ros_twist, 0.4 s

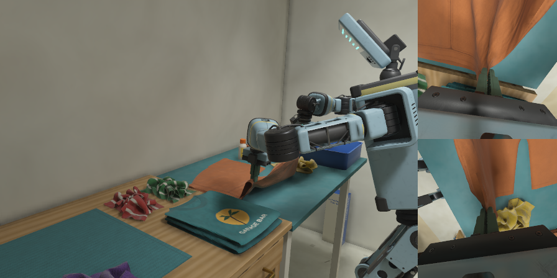R 441 -111 984, 5 -1 -100, 100 0 5, 3. L 475 270 908, 7 1 -100, -100 -1 -7, 4. Base. Camera -157 1381 1381, 60 -76 -24, -78 -62 2

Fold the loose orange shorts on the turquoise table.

right_twist: {linear: {x: 0.100, y: 0.003, z: 0.069}, angular: {x: 0.00, y: -0.06, z: 0.00}}
right_gripper: {position: 0.000}
left_twist: {linear: {x: 0.038, y: -0.001, z: 0.032}, angular: {x: 0.00, y: -0.07, z: 0.00}}
left_gripper: {position: 0.000}
cmd_vel: {linear: {x: 0.000, y: 0.000}, angular: {z: 0.000}}
